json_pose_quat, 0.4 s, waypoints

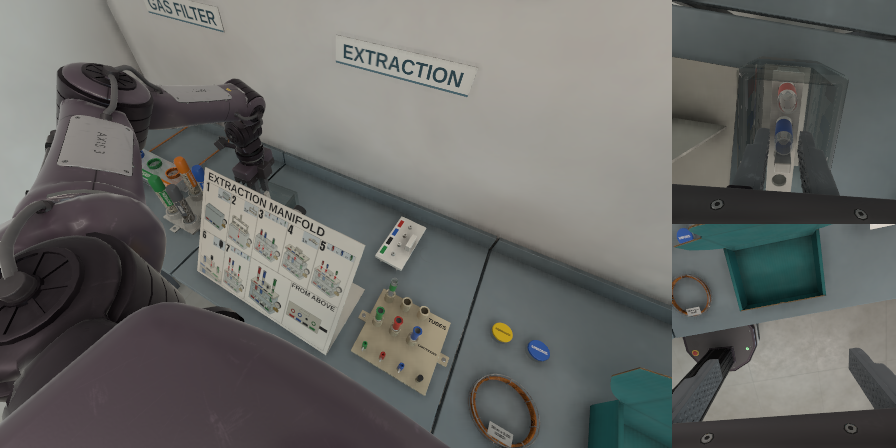R 351 -485 478, 0 0 -100, 0 -100 0, 110. L 473 570 112, 0 0 -100, 99 16 0, 24. Base. Head 36 52. Camera 116 45 726, 50 36 -79, 59 -81 0
{"right": {"position": [0.351, -0.485, 0.478], "rotation": [0.000, -1.000, 0.000, 0.001], "gripper": 0.110}, "left": {"position": [0.473, 0.570, 0.112], "rotation": [0.000, 0.648, 0.761, -0.002], "gripper": 0.024}, "base": [0.000, 0.000, 0.000], "head": [0.628, 0.907]}

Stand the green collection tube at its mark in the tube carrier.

{"right": {"position": [0.352, -0.484, 0.478], "rotation": [0.001, -1.000, 0.000, 0.000]}, "left": {"position": [0.474, 0.561, 0.173], "rotation": [0.002, 0.647, 0.762, 0.001], "gripper": 0.030}, "base": [0.000, -0.001, 0.000], "head": [0.626, 0.906]}
